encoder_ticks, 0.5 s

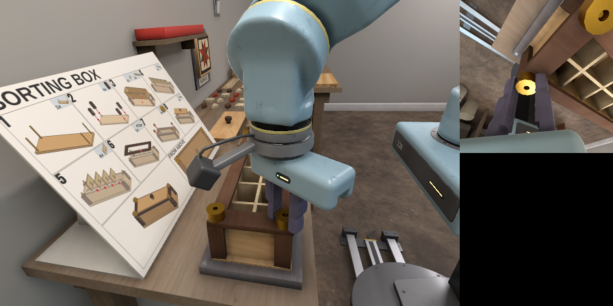R joints -73 50 -51 105 36 60 109, 454 322 85, 0 1 -100, 78 -63 -1, 22. Torso joints 528. Base. Camera 443 574 297, 23 -86 -46, -97 -22 -7
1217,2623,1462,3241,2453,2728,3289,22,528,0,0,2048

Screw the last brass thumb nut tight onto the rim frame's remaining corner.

1234,2616,1489,3237,2437,2719,3230,33,528,0,0,2048
